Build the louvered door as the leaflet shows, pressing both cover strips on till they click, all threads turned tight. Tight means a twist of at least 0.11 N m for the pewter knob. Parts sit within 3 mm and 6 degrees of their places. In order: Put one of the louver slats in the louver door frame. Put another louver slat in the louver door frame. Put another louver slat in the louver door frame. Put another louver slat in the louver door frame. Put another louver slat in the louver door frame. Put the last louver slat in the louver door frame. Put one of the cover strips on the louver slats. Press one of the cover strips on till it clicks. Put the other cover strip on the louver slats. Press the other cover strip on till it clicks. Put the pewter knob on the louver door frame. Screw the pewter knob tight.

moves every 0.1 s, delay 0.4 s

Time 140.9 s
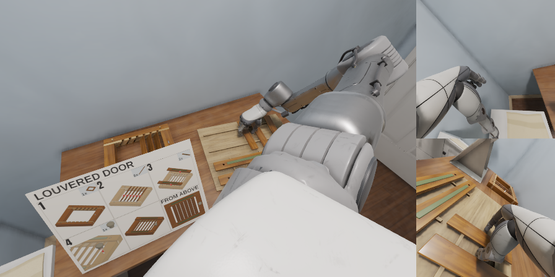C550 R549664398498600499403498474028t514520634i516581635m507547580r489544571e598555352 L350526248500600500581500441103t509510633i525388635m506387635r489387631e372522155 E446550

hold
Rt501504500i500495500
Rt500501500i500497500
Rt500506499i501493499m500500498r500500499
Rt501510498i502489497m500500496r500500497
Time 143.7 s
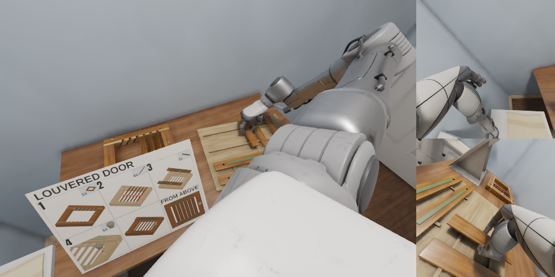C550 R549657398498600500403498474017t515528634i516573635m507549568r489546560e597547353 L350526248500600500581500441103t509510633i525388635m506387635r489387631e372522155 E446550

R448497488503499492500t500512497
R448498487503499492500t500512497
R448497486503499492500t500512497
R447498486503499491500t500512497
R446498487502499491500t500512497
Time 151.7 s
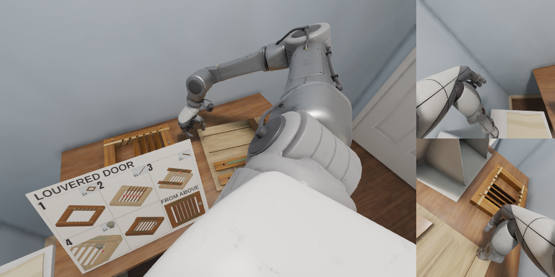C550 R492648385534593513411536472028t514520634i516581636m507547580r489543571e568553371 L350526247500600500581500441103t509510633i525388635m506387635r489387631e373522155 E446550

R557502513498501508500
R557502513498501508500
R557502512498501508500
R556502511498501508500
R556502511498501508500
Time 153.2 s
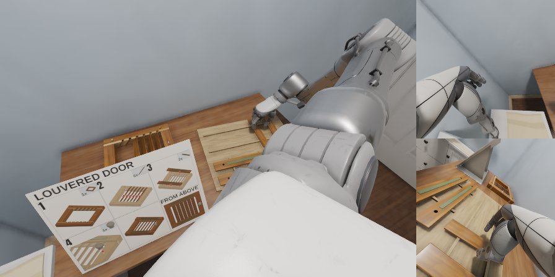C550 R563658402498600499404497474028t514520634i516581636m507547580r489543571e596547353 L349527248500600500581500441103t509510633i525388635m506387635r489387631e372522155 E446550

hold
hold
R499498498
hold
hold
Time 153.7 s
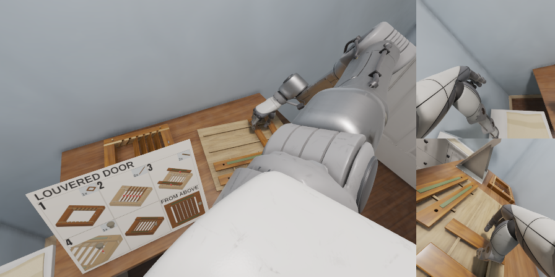C550 R564658402498600499404498474028t514520634i516581636m507547580r489543571e597548353 L350527247500600500581500441103t509510633i525388635m506387635r489387631e372522155 E446550

hold
hold
R501505498
R500511497
R500512498
R500508499
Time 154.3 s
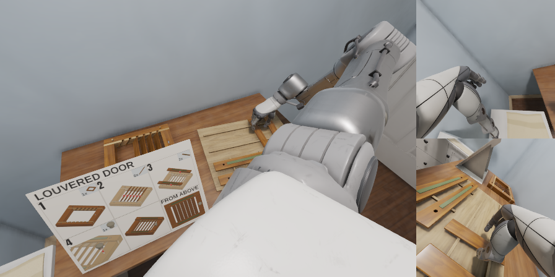C550 R563658402498600499404498474028t514520634i516581636m507547580r489543571e597548353 L350527248500600500581500441103t509510633i525388635m506387635r489387631e372522155 E446550

R500506498
R500505498
hold
hold
hold
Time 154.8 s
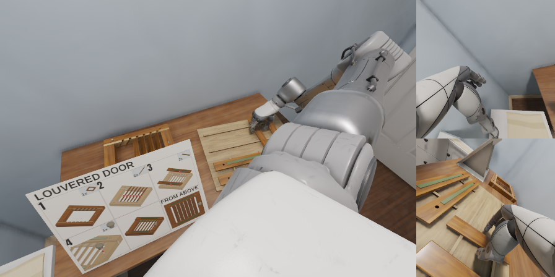C550 R563662402498600499404497474028t514520634i516581636m507547580r489543571e597553353 L350527248500600500581500441103t509510633i525388635m506387635r489387631e372522155 E446550

Rt501504500i500495500
Rt501505500i500494500
Rt501505500i500494500
Rt501504500i500493500
Rt501504500i500493500
Rt501504500i500493500
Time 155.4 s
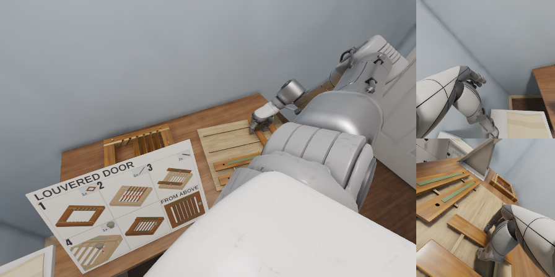C550 R563664402498600499404498474027t514521634i516581636m507547580r489543571e597555353 L350527248500600500581500441103t509510633i525388635m506387635r489387631e372522155 E446550

Rt500502500i500496499
Rt500507498i501492497m500500498r500501498
Rt501511497i502488496m500500496r500500497
Rt501513497r500500497
Rt501513497m500500497r500500497
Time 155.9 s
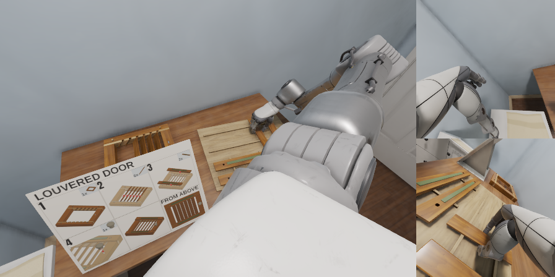C550 R563664402498600499404498474018t514526634i516573636m507547580r489543571e597555353 L350527248500600500581500441103t509510633i525388635m506387635r489387631e372522155 E446550

Rt501513497m500500497r500500497
Rt501513497m500500497r500500497
Rt501512498m500500497r500501497
Rt501511498m500500497r500501497
R500497499t501512498m500500497r500501497
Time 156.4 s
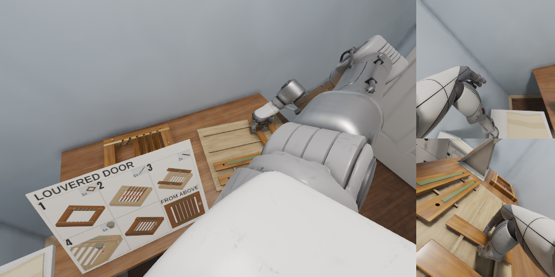C550 R563664402498600499404498474017t515526634i517571635m507547576r489543568e597555353 L350527248500600500581500441103t509510633i525388635m506387635r489387631e372522155 E446550

R500493499t501512497m500500497r500501497
R500488498t501512497m500500497
R501483498t501512497m500501497r500501498
R499475498t501512497r500501499
R495467497t501512498
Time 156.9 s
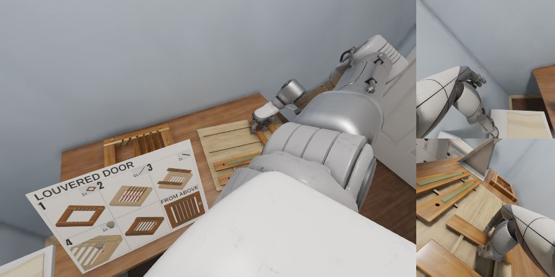C550 R563664402498600499404498474017t515526634i517571635m507548572r489544564e597554353 L350527248500600500581500441103t509510633i525388635m506387635r489387631e372522155 E446550

R483469494501500498500
R465480490502499495500
R452490487502499493500t501512497
R448495487502499493500t501512497
R448497486503499493500t501512497
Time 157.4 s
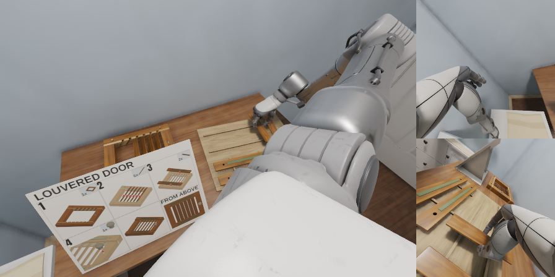C550 R562654402498600499404498474017t515526634i517571635m507549568r489546561e596542354 L349527247500600500581500441103t509510633i525388635m506387635r489387631e372522155 E446550

R448498486503499493500
R449498486502500493500
R448498486502500493500
R447498486502499493500
R447499486502499493500
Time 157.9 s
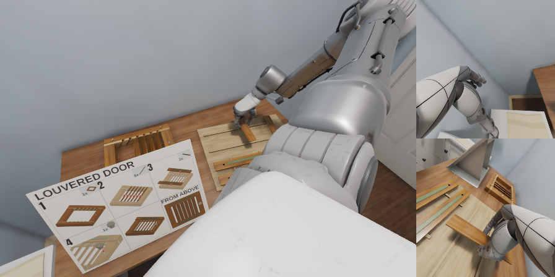C550 R539649396511599504405511472017t515526634i517571635m507549568r489546561e589532357 L350527248500600500581500441103t509510633i525388635m506387635r489387631e373522155 E446550

R448499486502499493500
R448498487503499492500
R448497487503500492500
R448497487503500493500
R448498486503499493500
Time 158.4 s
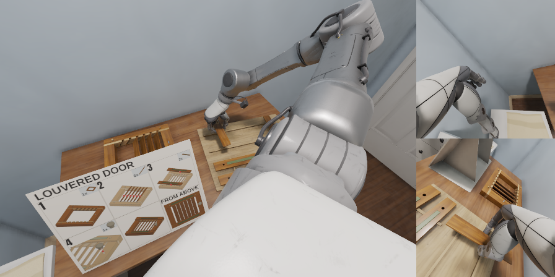C550 R511649389524597508407526472017t515526634i517571635m507549568r489546561e582542364 L350527248500600500581500441103t509510633i525388635m506387635r489387631e372522155 E446550

R448499486503499492500
R447499486502499492500
R447499486502499493500
R448499486503499493500
R449499486504499492500
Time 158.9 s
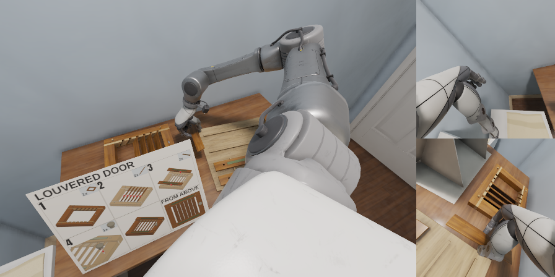C550 R486648384536592513412538473017t515526634i517571635m507549568r489546561e562556373 L350527247500600500581500441103t509510633i525388635m506387635r489387631e373522155 E446550

R449499485503499492500
R448499485503499493500
R448500486503499493500
R450500487503499493500
R455501488503499494500
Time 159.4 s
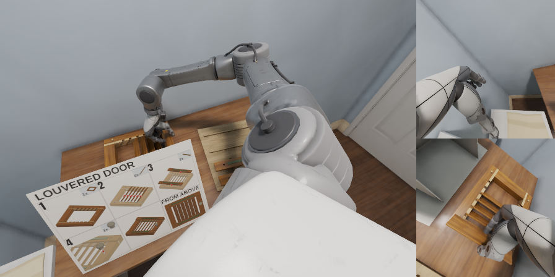C550 R459648377549585517419552473017t515526634i517571635m507549568r489546561e531567377 L350527247500600500581500441103t509510633i525388635m506387635r489387631e373522155 E446550

R462503489503499495500
R474508492502499497500
R487514496
R497514499
R501507500
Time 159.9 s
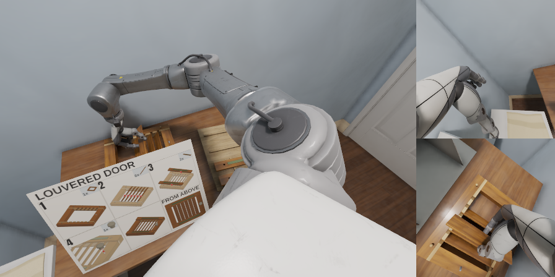C550 R429649370562575522429566475017t515526634i517571635m507549568r489546561e497572370 L350527247500600500581500441103t509510633i525388635m506387635r489387631e374522155 E446550

R502501500500500500500
R502500500500500500500
hold
hold
hold
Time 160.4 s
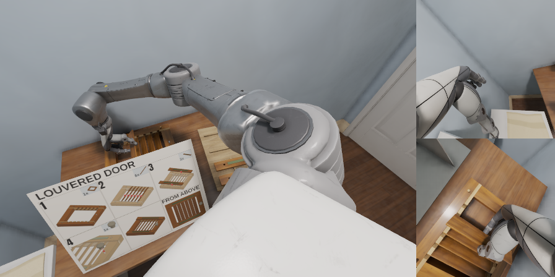C550 R421654368564573524431569476017t515526634i517571635m507549568r489546561e487575365 L350527247500600500581500441103t509510633i525388635m506387635r489387631e374522155 E446550

hold
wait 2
R502499500
hold
R502499500
hold
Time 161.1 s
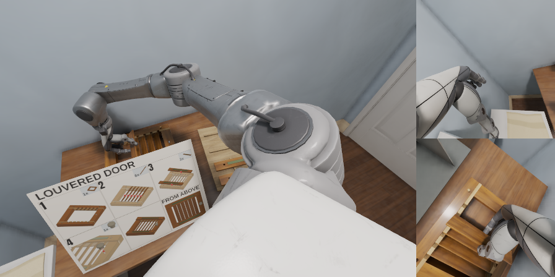C550 R421654368564573524431569476017t515526634i517571635m507549568r489546561e487575365 L350527247500600500581500441103t509510633i525388635m506387635r489387631e373522155 E446550

hold
R502505500
R502511500500500499500
R502511499
R501507499
R501504500
R501504500
R500504499
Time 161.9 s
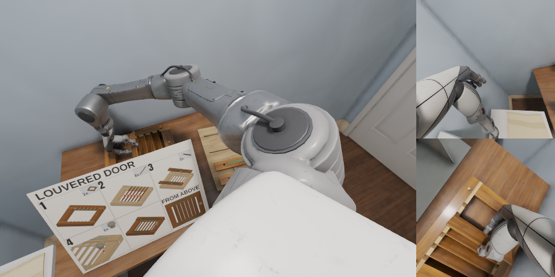C550 R422656369565573524431569476017t515526634i517571635m507549568r489546561e486576364 L350527247500600500581500441103t509510633i525388635m506387635r489387631e373522155 E446550

R498504498
R497504498
R496504498
R496505498
R496505498
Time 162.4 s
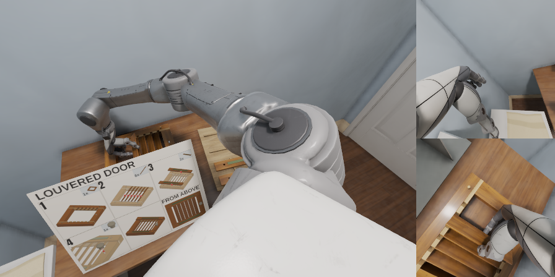C550 R422660368565572524432569476017t515526634i517571635m507549568r489546561e485578363 L350527247500600500581500441103t509510633i525388635m506387635r489387631e374522155 E446550

R498503498
R500500499
hold
hold
R502498500t501506499i501495499
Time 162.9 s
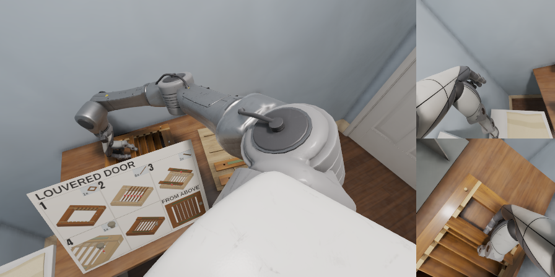C550 R419663368565572524432569476017t515526634i517571635m507549568r489546561e482580360 L350527247500600500581500441103t509510633i525388635m506387635r489387631e374522155 E446550

Rt500501500i500499500
R501497500t500499500i500501500
R500496499t500499500
R499491499t500499500i500501500
R499487498t500499500
R499483499t499495500i500505500m500500501
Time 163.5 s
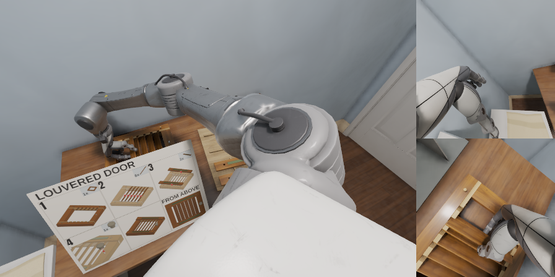C550 R419663367565572524432569476019t514526634i517573636m507549568r489546561e482580360 L350527247500600500581500441103t509510633i525388635m506387635r489387631e374522155 E446550

R499481499t499495500i500508500m500499506r500498505
R503473499i500507500m500498508r500497507
R510468502500500501500t500499500m500498508r500497507
R527475507499501504500m499500506r500499506
R545488512498501506500m499500504
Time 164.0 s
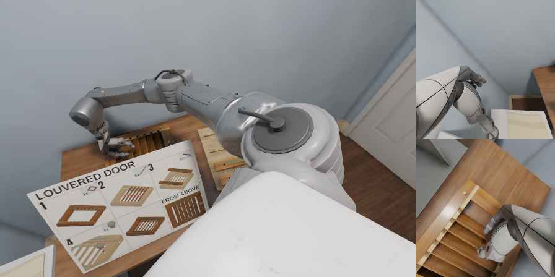C550 R418658367565572524432569476021t514524634i517574636m507549568r489546561e482577361 L350527247500600500581500441103t509510633i525388635m506387635r489387631e374522155 E446550

R555496515497502506500m500501503
R556499515497502506500m500500502r500500501
R555501514497502506500
R554501514498502507500
R554501514498502507500
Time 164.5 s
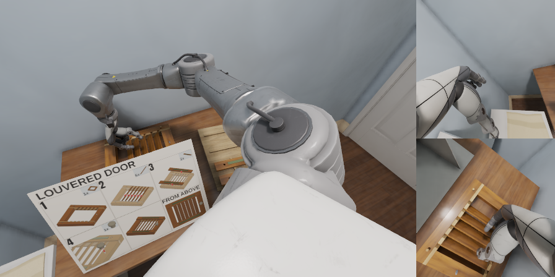C550 R430646370560577523427564476027t514520634i517581636m506547579r489543570e497571371 L350527247500600500581500441103t509510633i525388635m506387635r489387631e374522155 E446550

R554500513497502506500
R555501514497502506500
R554501514498502507500
R554500514498502507500
R554500513497501507500
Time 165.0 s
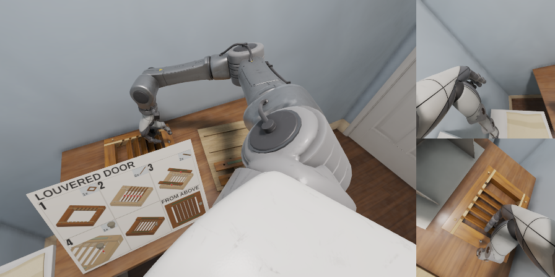C550 R455647377551584519419554476028t514520634i517581636m507547580r489543571e531567378 L350527247500600500581500441103t509510633i525388635m506387635r489387631e373522155 E446550

R553501513497501507500
R554501514498502507500
R554501513498502506500
R553501513498502507500
R553501513498502507500
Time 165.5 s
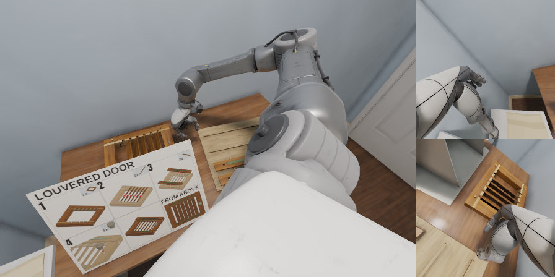C550 R483647384540591514413542476027t514520634i517581636m507547580r489543571e561557374 L350527247500600500581500441103t509510633i525388635m506387635r489387631e373522155 E446550

R554501513498501507500
R554501513498501507500
R554501513498502507500
R554501513498502507500
R554501513499502507500
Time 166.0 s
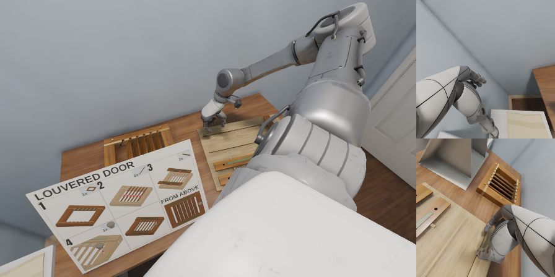C550 R514648392527596509407528478027t514520634i517581636m507547580r489543571e581542364 L350527247500600500581500441103t509510633i525388635m506387635r489387631e373522155 E446550

R553501512499501507500
R554501512498501507500
R553501511498502507500e509508495
R554502511498502507500e511515494
R553501512498501507500
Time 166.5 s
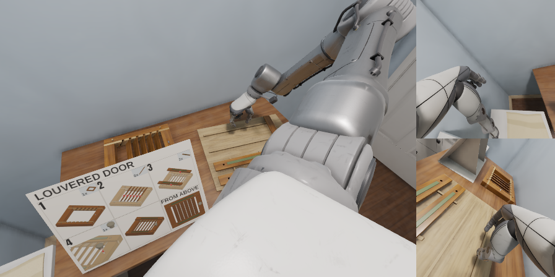C550 R542649400514599505403515480027t514520634i517581636m507547580r489543571e589533358 L350527248500600500581500441103t509510633i525388635m506387635r489387631e372522155 E446550

R551502511498501506500
R543506508498501505500
R533512505499501504500
R520518502499501502500
R508520500499501501500
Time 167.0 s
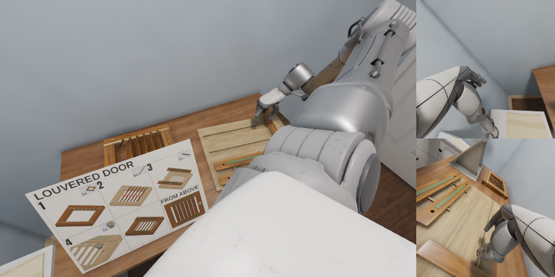C550 R570649408501600501402501482027t514520634i517581636m507547580r489543571e595538354 L350526248500600500581500441103t509510633i525388635m506387635r489387631e372522155 E446550

R501513498
hold
R500500498
hold
R500499498
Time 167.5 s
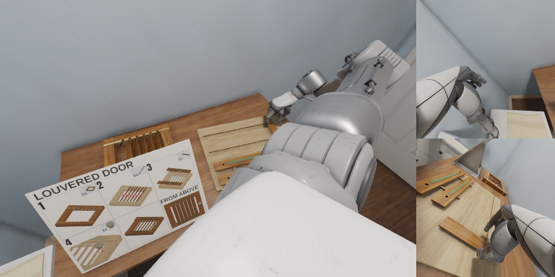C550 R582657411495600500402495483027t514520634i517581636m507547580r489543571e598557351 L349526248500600500581500441103t509510633i525388635m506387635r489387631e372522155 E446550

R500499498
R500504495
R500509492
R501511493
R501509497
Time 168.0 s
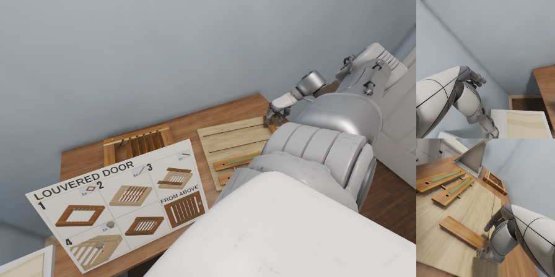C550 R582658411495600500402495483027t514520634i517581636m507547580r489543571e598558351 L349526248500600500581500441103t509510633i525388635m506387635r489387631e372522155 E446550

R500507499
R499506499
hold
hold
hold
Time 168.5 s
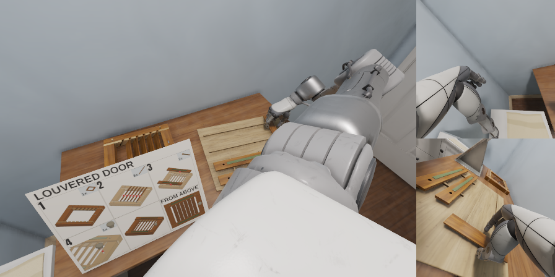C550 R582663409495600499402495483027t514520634i517581636m507547580r489543571e599561351 L349526248500600500581500441103t509510633i525388635m506387635r489387631e372522155 E446550

hold
R501499499
Rt500501500i499498500
Rt501505500i500495500
Ri500494500
Ri500494500
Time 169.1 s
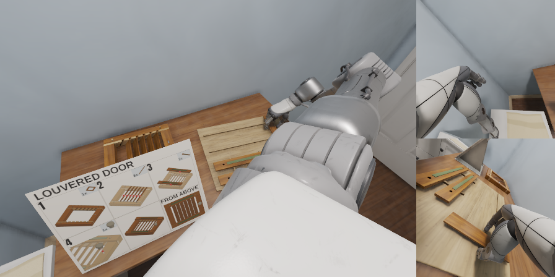C550 R582664409495600500402495483027t514520634i517581636m507547580r489543571e598563351 L349526248500600500581500441103t509510633i525388635m506387635r489387631e372522155 E446550

Rt501504500i500494500
Ri500494500
Rt501503500i500494499
Rt500501500i500496499
Rt501506499i501493498m500500498r500501499
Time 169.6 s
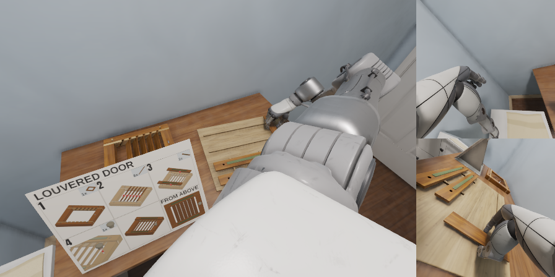C550 R582664409495600499402495483020t514525634i516576636m507547580r489543571e598563351 L349526248500600500581500441103t509510633i525388635m506387635r489387631e372522155 E446550

Rt501511497i502489497m500500496r500500497
Rt501512497i501489497
Rt501513497i501489497m500500497r500500497
Rt501512498m500500497r500500497
Rt501512498m500500497r500500497
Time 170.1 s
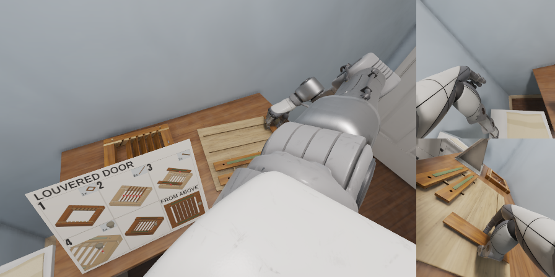C550 R582664409495600499401495483017t514526634i517572635m507547579r489543570e598563351 L349526248500600500581500441103t509510633i525388635m506387635r489387631e372522155 E446550

Rt501512498m500500497r500501497
Rt501512497m500500497r500501497
Rt501512497m500500497r500501497
R499498498t501512497m500500497r500501497
R499498497t501511497m500500497
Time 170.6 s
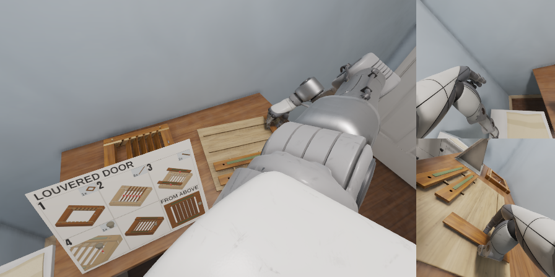C550 R582664409495600499402495483016t515526634i516572635m507547574r489543566e598563351 L349526248500600500581500441103t509510633i525388635m506387635r489387631e372522155 E446550

Rt501511498m500501498r500501498
Rt501512498m500501498r500502499
Rt501512498
Rt501512497m500501499
R500496499t501512497
